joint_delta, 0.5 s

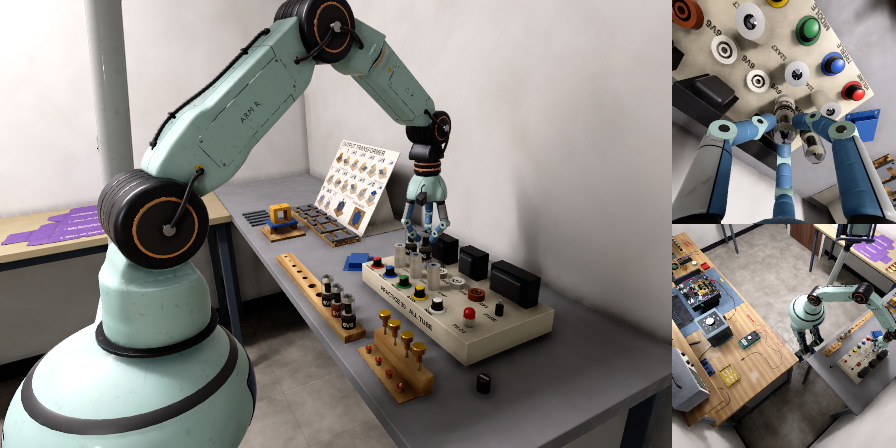R joints -15 37 83 -3 52 -90, 545 144 137, 0 0 -100, -27 96 -1, 23, tips 0 -19 146, 17 10 146, -17 10 145. Torso joints 284. Base. Camera -5 -586 493, 38 86 -33, 91 -42 -5

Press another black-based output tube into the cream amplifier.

R500512502500485500484t500528483i466480473m534481474
